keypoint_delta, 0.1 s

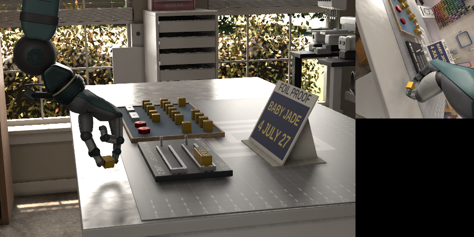R -140 316 1089, 16 96 -23, 83 0 56, 7, tips 15 31 124, 16 61 126, 7 44 63. Base. Camera 348, 0 22 98, 100 2 0

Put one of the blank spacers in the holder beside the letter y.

R508497493490505518481505507t501511497i501489497m500500501 B500500500
